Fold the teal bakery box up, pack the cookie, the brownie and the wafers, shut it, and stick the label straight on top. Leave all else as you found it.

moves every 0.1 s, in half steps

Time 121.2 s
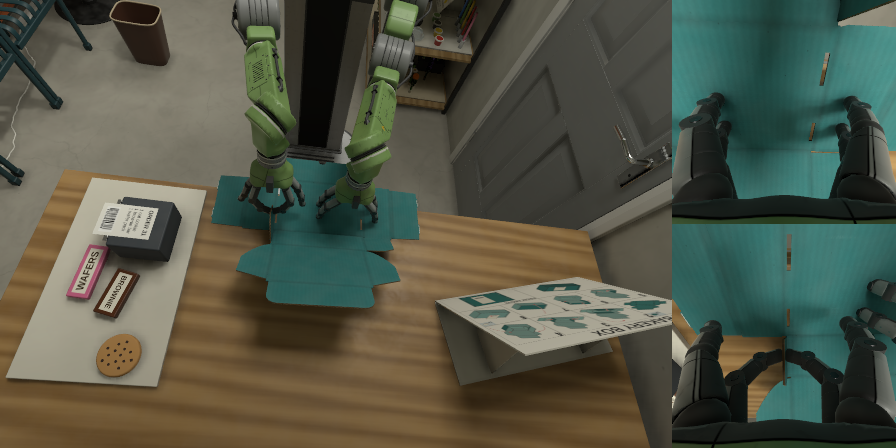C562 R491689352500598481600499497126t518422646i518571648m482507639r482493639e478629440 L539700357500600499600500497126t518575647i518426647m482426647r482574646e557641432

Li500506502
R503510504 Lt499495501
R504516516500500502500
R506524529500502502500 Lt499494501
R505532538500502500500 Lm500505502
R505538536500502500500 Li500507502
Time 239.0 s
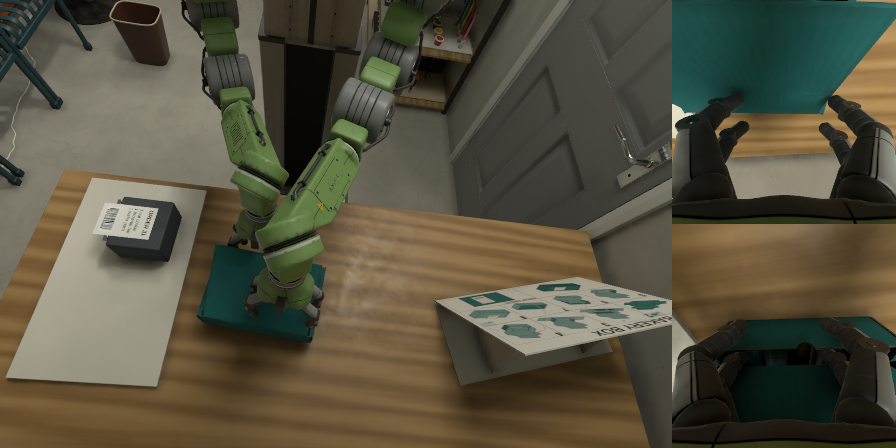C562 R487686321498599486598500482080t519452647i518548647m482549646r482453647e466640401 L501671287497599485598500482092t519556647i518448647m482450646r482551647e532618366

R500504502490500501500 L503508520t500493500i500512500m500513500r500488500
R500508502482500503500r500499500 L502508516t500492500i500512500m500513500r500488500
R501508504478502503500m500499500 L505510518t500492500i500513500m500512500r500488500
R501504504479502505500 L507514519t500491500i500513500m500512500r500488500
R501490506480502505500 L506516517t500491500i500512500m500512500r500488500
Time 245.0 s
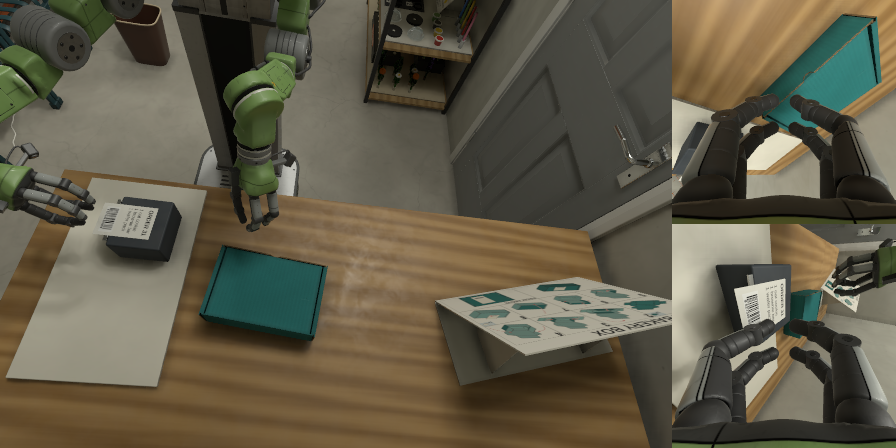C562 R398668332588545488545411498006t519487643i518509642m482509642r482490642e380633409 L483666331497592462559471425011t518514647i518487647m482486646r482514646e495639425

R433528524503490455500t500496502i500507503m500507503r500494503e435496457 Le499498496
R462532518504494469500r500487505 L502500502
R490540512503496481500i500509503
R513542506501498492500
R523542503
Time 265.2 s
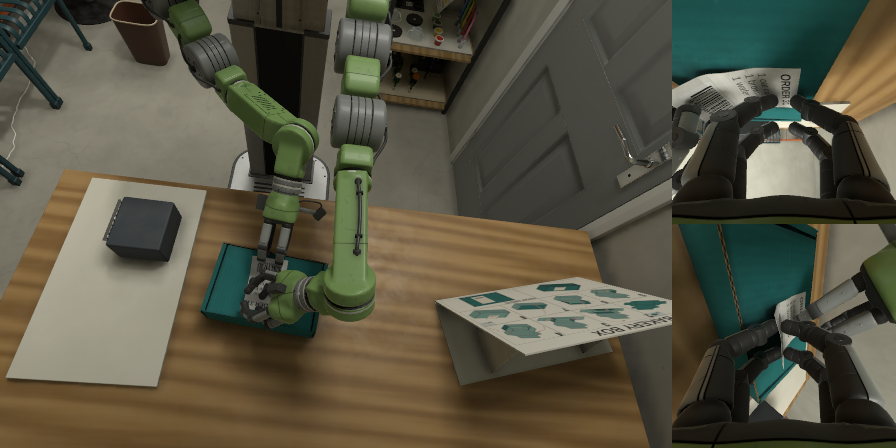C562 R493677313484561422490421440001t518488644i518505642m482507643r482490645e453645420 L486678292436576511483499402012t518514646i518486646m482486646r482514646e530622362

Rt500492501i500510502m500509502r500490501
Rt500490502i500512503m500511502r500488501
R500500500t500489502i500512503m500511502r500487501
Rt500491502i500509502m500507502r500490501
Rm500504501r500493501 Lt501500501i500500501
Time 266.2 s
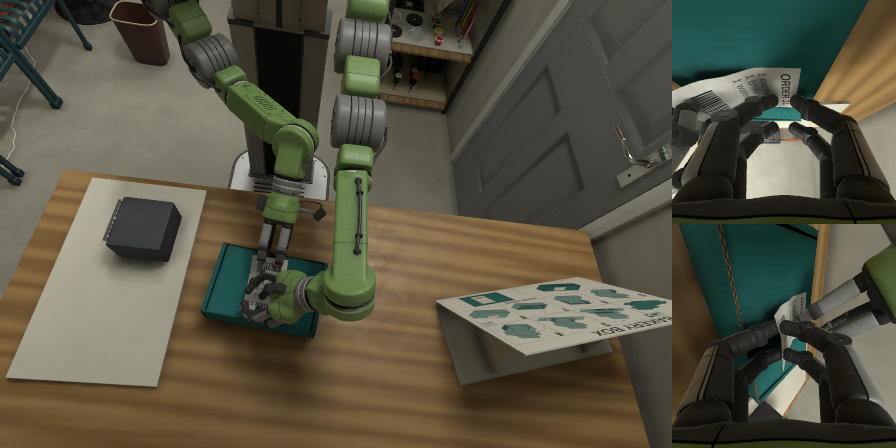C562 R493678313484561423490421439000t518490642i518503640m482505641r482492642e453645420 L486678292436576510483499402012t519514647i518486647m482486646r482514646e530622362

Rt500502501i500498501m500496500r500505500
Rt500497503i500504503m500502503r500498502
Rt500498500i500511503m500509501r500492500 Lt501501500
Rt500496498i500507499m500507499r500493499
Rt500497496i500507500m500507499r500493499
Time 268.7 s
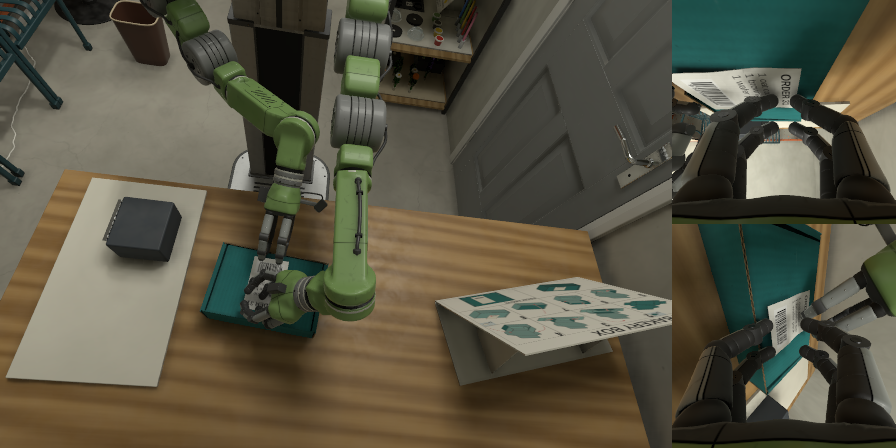C562 R493677318485561422490421440029t518481646i518526647m482527647r482481647e451646423 L486678292436576510483499401012t518514646i518486646m482486646r482514646e530622362

R473478534504500499500 L500484514
R451466537506500499500 L501464522t501501501
R431452542508502499500 L506458542
R422446548510502499500 L509470561t500499499
R418444548510500499500 L510482569
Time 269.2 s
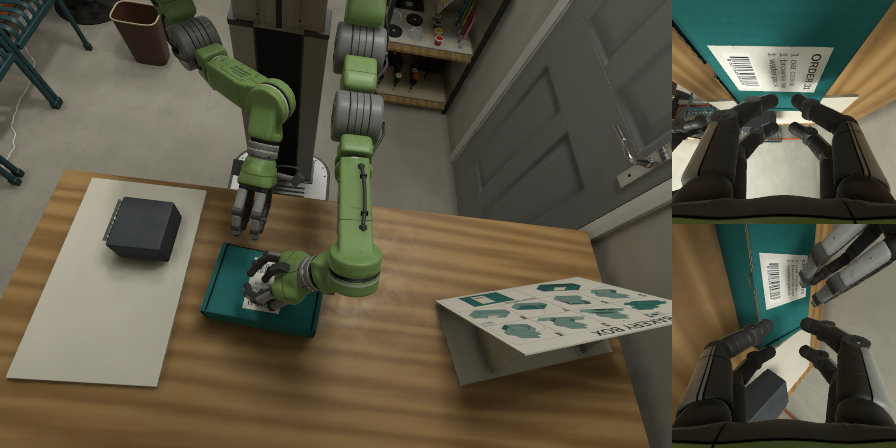C562 R479667328486567427489425434029t518481646i518526647m482527647r482481647e442644432 L487672301436576510483499401013t519515647i518486647m482486646r482514646e531627370

R422448544510500499500 L510488557t499499499
R434456536508502501500e476492528 L507496533
R453470525506502501500e488502516 Le503502504
R475486512
R490496503
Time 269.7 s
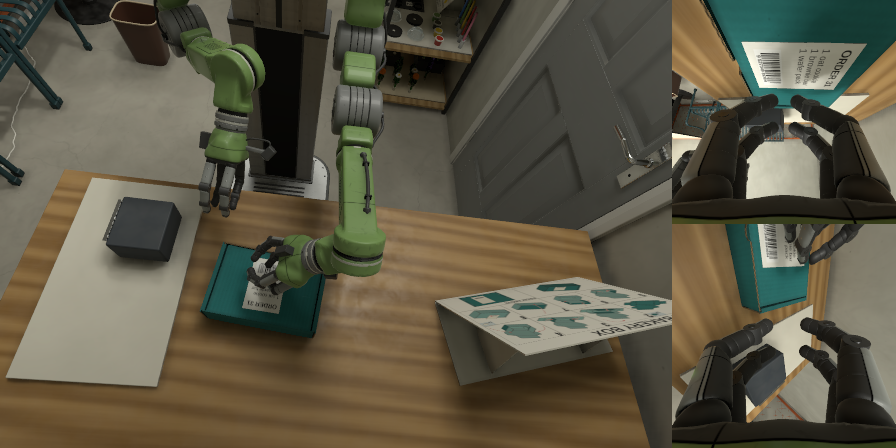C562 R467659335486570430488429431029t518481646i518526647m482527647r482481647e436643439 L489671307436576511483500402013t518514646i518486647m482486646r482514646e532630377

hold
hold
hold
hold
R501500504
hold
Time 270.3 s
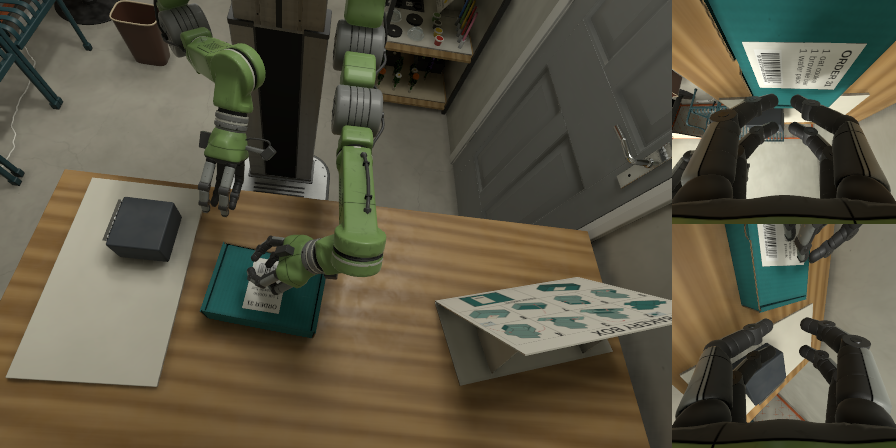C562 R467659335486570430488429431029t518481646i518526647m482527647r482481647e436643439 L489671307436576511483500402013t518514646i518486647m482486646r482514646e532630377

hold
L505516509
L508530515
L508534513
L505526507
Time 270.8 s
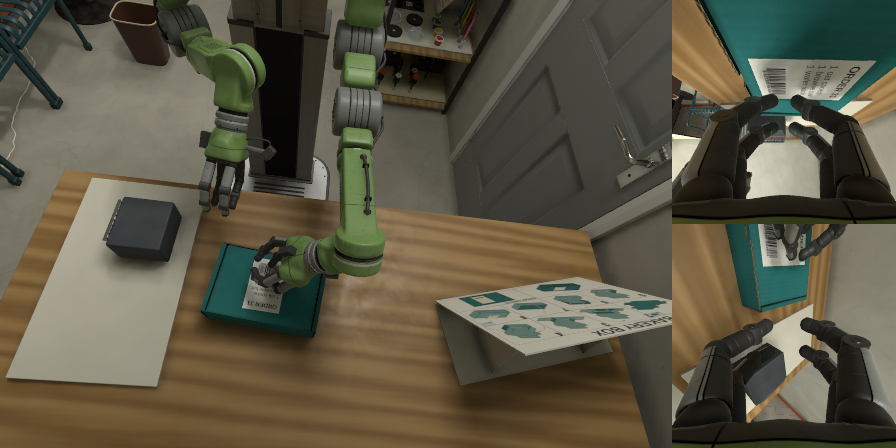C562 R467659335486570430488429431029t518481646i518526647m482527647r482481647e436643440 L490676308436576511482500402013t518514646i518486647m482486646r482514646e532633379

L503522504
L501520504
L500512502
L501504504i500501500
L501486504
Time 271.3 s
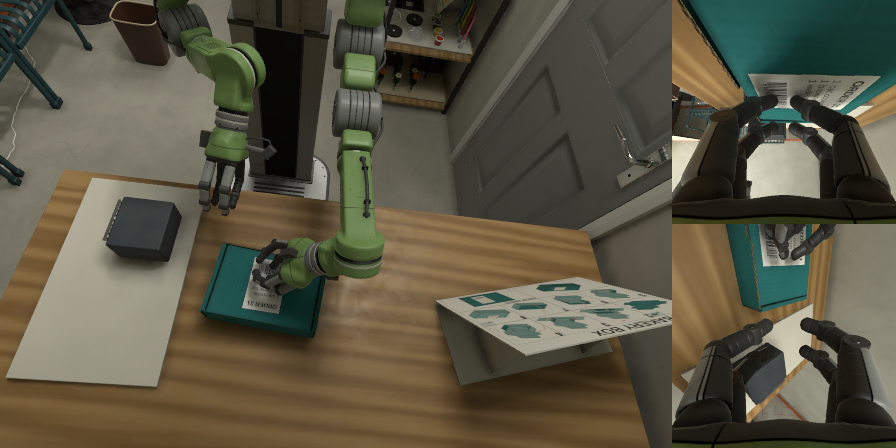C562 R467659336486570430488429431029t518481646i518526647m482527647r482481647e436643440 L490679309436576511483499402013t518514646i518486646m482486646r482514646e533634379

L502462502
L511440494
L527432490
L548438481
L563446473
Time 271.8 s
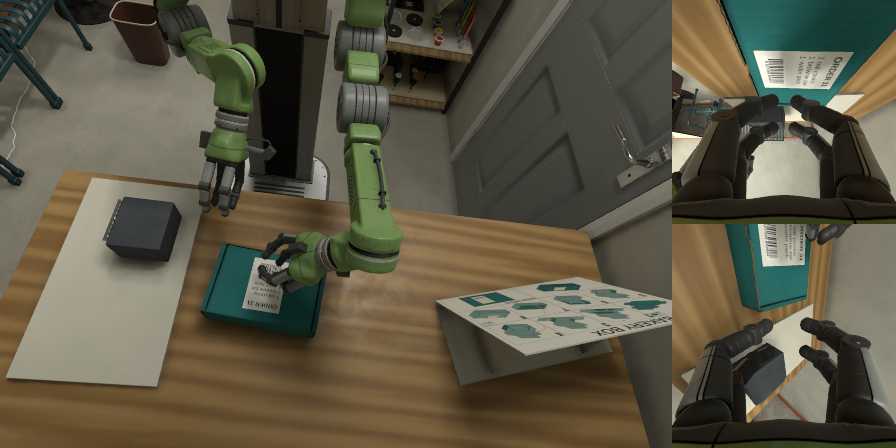C562 R467659335486570430488429431029t518481646i518526647m482527647r482481647e436643440 L494667307436576511483499402012t518514646i518486647m482486646r482514646e535627376

L570452468
L572454467
L561462473
L544472481
L521484493
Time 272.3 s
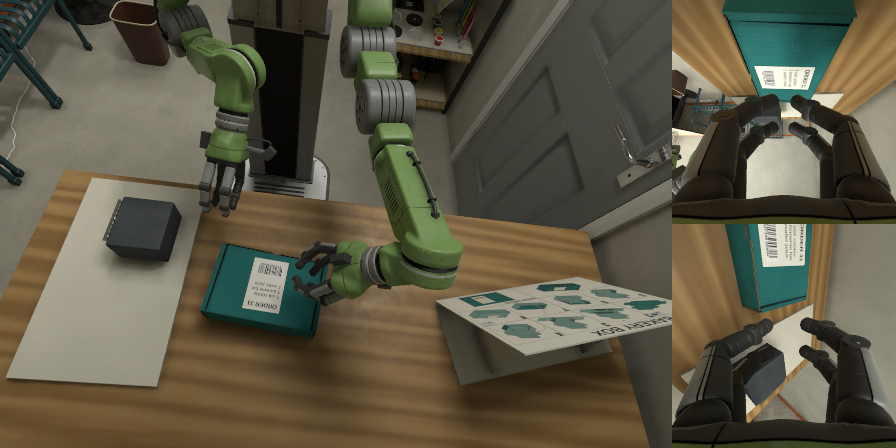C562 R467659335486570430488429431029t518481646i518526647m482527647r482481647e436643440 L511657299436576511482500402012t518514646i518486647m482486646r482514646e542615368

hold
hold
L498498502
hold
hold
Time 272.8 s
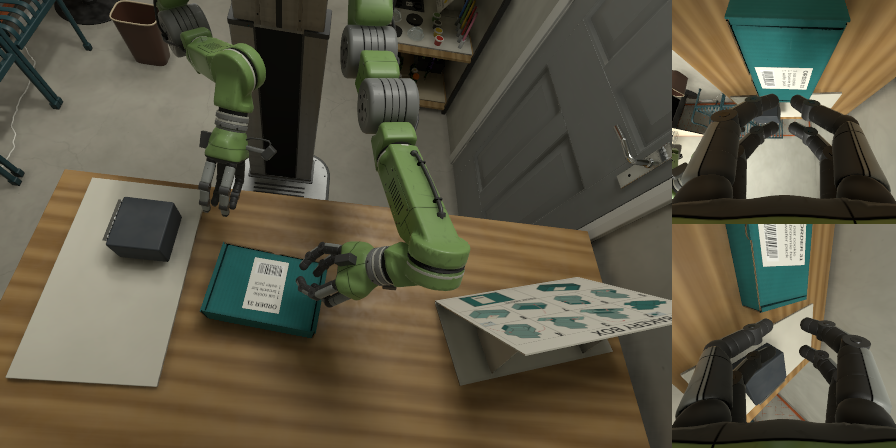C562 R467659335486570430488429431029t518481646i518526647m482527647r482481647e436643440 L513655298436576511483500402012t518514646i518486647m482486646r482514646e543615368

hold
hold
hold
hold
hold
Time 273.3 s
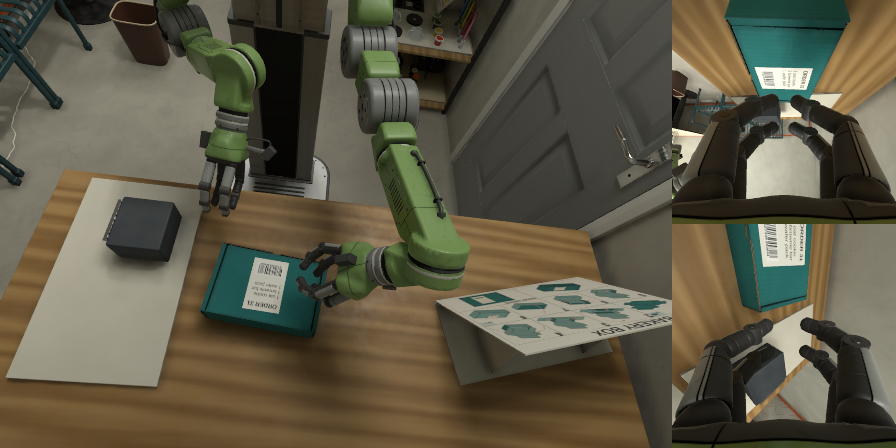C562 R467659335486570430488429431029t518481646i518526647m482527647r482481647e436643440 L513655298436576511483500402012t518514646i518486647m482486646r482514646e543615368

done
